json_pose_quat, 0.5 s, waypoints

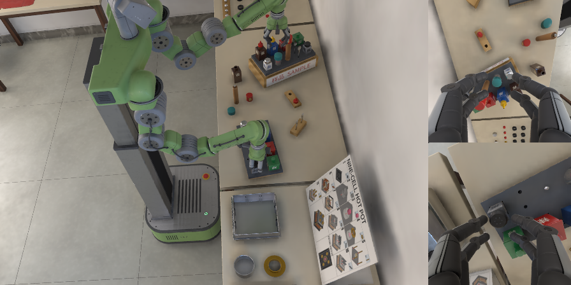R 461 -192 85, 0 0 -100, 29 96 0, 40, tips 18 -28 147, 18 28 146, -18 27 146, -18 -27 146. L 591 336 311, 0 0 -100, -99 11 0, 42, tips 18 29 147, 18 -29 147, -18 -29 147, -18 29 147. Base. Camera 424 -1126 1612, -9 57 -82, 99 -1 -11
{"right": {"position": [0.461, -0.192, 0.085], "rotation": [0.001, -0.146, -0.989, 0.000], "gripper": 0.040, "thumb": [0.018, -0.028, 0.147], "index": [0.018, 0.028, 0.146], "middle": [-0.018, 0.027, 0.146], "ring": [-0.018, -0.027, 0.146]}, "left": {"position": [0.591, 0.336, 0.311], "rotation": [0.000, 0.669, -0.743, 0.000], "gripper": 0.042, "thumb": [0.018, 0.029, 0.147], "index": [0.018, -0.029, 0.147], "middle": [-0.018, -0.029, 0.147], "ring": [-0.018, 0.029, 0.147]}, "base": [0.000, 0.000, 0.000]}

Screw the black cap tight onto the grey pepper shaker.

{"right": {"position": [0.457, -0.175, 0.085], "rotation": [0.002, 0.389, -0.921, 0.001], "thumb": [0.019, -0.028, 0.147]}, "left": {"index": [0.018, -0.030, 0.147], "middle": [-0.018, -0.028, 0.147], "ring": [-0.018, 0.028, 0.147]}}
